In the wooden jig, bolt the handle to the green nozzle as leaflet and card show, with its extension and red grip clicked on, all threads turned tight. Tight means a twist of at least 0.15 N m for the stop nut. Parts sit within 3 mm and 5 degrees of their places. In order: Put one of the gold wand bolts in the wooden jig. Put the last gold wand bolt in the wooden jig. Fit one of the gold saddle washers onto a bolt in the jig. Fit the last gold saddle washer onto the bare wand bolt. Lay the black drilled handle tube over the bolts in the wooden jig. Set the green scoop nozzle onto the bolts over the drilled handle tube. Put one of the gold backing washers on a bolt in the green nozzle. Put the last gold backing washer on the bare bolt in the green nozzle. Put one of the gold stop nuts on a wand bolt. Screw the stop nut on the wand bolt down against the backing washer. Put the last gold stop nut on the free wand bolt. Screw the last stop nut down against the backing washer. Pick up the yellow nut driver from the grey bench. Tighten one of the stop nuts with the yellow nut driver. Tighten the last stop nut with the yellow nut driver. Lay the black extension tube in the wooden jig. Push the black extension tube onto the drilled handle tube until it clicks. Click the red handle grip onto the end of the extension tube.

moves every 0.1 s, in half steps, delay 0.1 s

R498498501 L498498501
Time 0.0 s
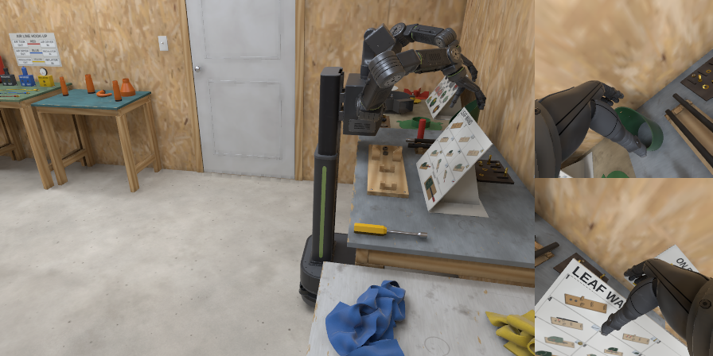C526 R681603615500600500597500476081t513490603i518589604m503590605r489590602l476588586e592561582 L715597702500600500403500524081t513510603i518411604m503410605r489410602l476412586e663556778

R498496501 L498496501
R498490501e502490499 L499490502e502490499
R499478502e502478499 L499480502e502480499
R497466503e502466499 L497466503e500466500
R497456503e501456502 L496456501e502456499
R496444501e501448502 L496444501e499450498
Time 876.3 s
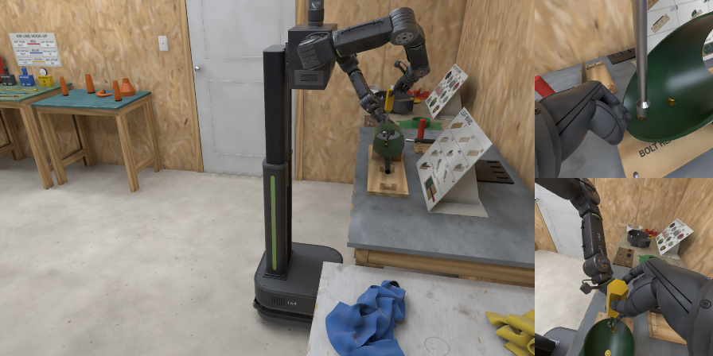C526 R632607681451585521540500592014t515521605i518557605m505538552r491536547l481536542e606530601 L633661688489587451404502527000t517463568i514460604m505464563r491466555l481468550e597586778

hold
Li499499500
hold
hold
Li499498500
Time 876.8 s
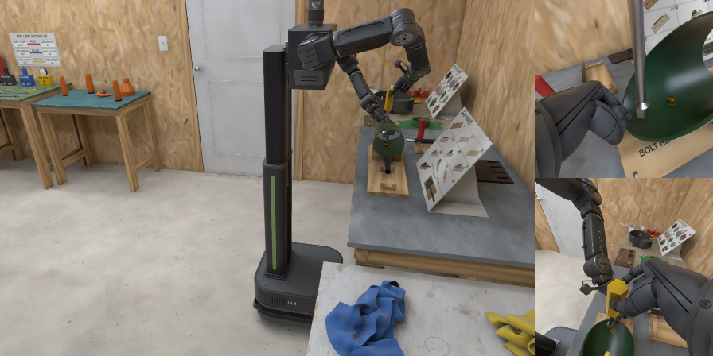C526 R632607682451584521539500592013t515521605i518557605m505538552r491536547l481536542e607531602 L632661688489587451404502527000t517463568i515461604m505464563r491466555l481468550e597586778

L498502500i499499500
hold
Rt504527490 L496504500
hold
L496502498
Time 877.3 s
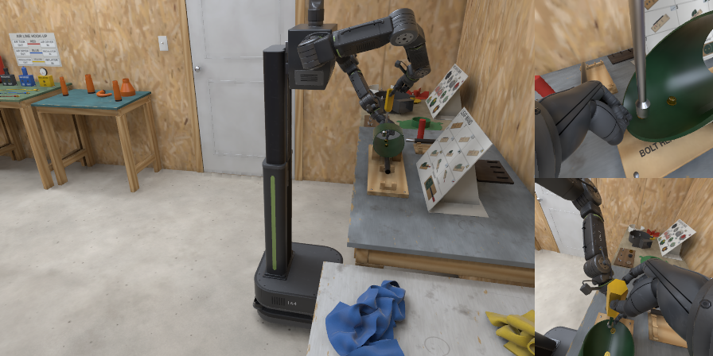C526 R632607682451585521539500592014t515521605i518557605m505538552r491536547l481536542e607531601 L633661688489587451404503527000t517463568i515462604m505464563r491466555l481468550e597586778

hold
L496504498
hold
Li499498501
hold
Li499497501
L496504498i499496501
hold
Li499496501
Rt504528489
Li499495502
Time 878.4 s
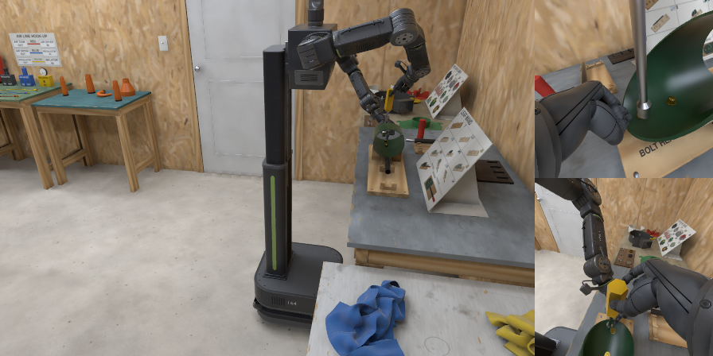C526 R632607682451585521539500592014t516521605i518557605m505538552r491536547l481536542e607531602 L632661688489587451404503527000t517463568i515461604m505464563r491466555l481468550e597586778

hold
hold
L496504498
hold
R500498496
R502498496 L498504498i499497501
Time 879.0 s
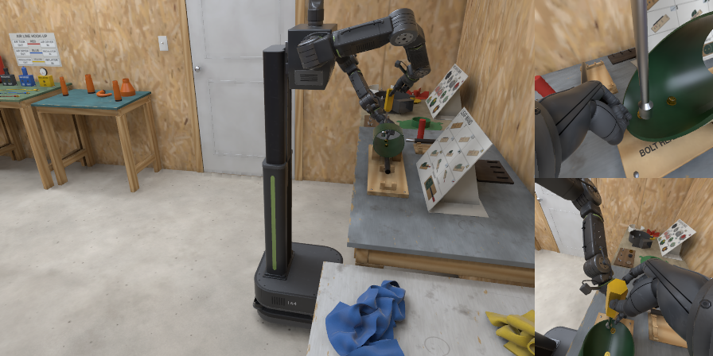C526 R632607682451585521539500592014t516521605i517557605m505538552r491536547l481536542e607531602 L632661688489587451404503527000t517463568i515460604m505464563r491466555l481468550e597586778

R504498496e502512494 L498502498
R504498496e502514492
R504498496e502516490 Li499495501
R504498496e502514492 L498504498
R504498496e502512494
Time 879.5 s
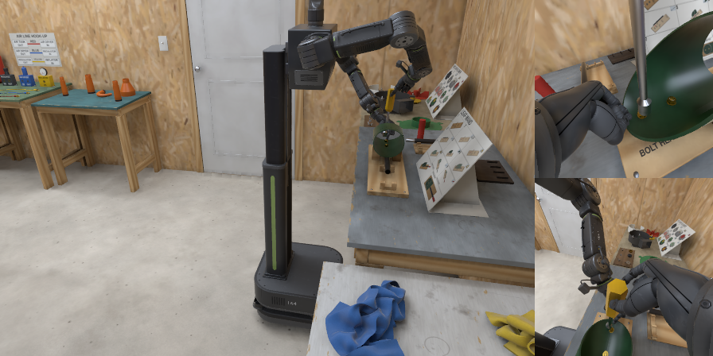C526 R633607681451585521539500592014t516521605i517557605m505538552r491536547l481536542e607533600 L632661688489587451404502527000t517463568i515461604m505464563r491466555l481468550e597586778

R504496496e502512494 Li498494502
R504496496
R504498496
R504498496
R504498496 Li498494502
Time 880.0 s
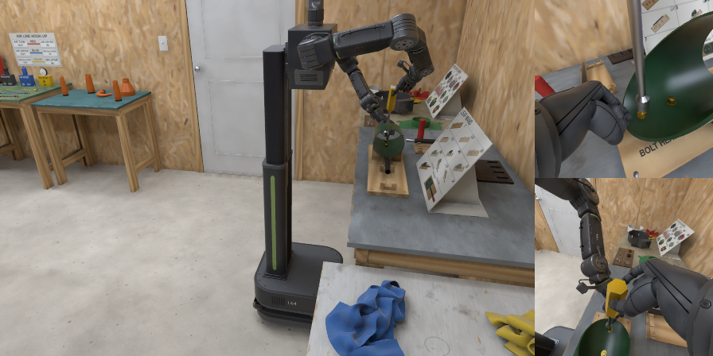C526 R634606681451585521539500592014t516521605i517557605m505538552r491536547l481536542e607535599 L632661688489587451404502527000t517463568i515460604m505464563r491466555l481468550e597586778

R504498496
R504498496
hold
L496502498
hold
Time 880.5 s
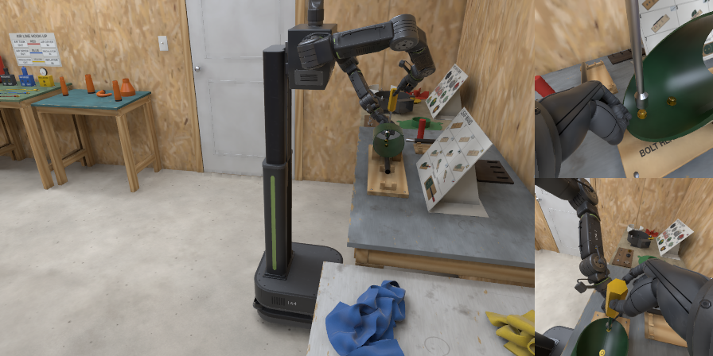C526 R635606680451584521539500592014t516521605i517557605m505538552r491536547l481536542e607535599 L632661688489587451404502527000t517463568i514460605m505464563r491466555l481468550e597586778

Li498494502
L498504498i498494502
hold
R498500498 Li499495501
R500502498 Li499496501
R500504498
R498504498 Li499495502
R496504500 Li499496502
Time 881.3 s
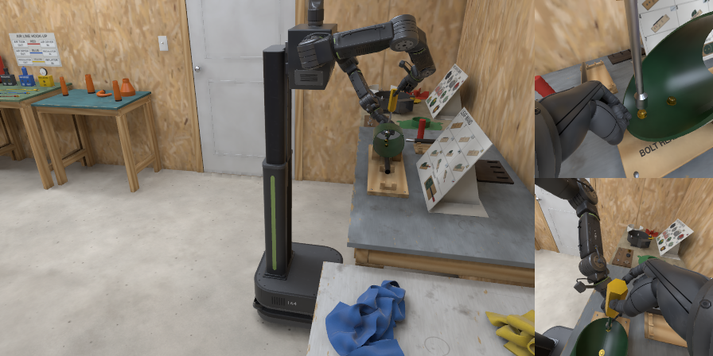C526 R636607680451584521539500592014t516521605i517557605m505538552r491536547l481536542e607535599 L632661688489587451404502527000t517463568i514460604m505464563r491466555l481468550e597586778

R496504500 Li499496501
R498506498
R500506498 Li499495501
R498506498 L498502498i498493501
R498504500
